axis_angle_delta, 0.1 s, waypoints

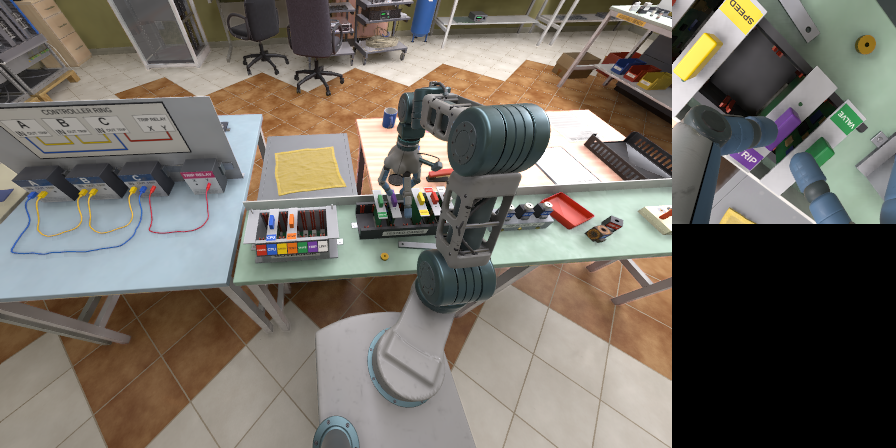R 534 -98 180, -11 0 -99, 3 100 0, 21, tips 0 -20 157, 124 0 138, 0 20 157, -124 0 138. Base. Camera 13 155 738, 59 -6 -81, -10 -99 0

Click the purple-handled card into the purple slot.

position: 0.0 0.0 -1.6; rotation: 0.08 -0.11 -0.99 1.0; gripper: 1.6; thumb: 0.0 0.5 0.0; index: 0.0 0.0 0.0; middle: 0.0 -0.4 0.0; ring: 0.0 0.0 0.0
base: 0.0 0.0 0.0
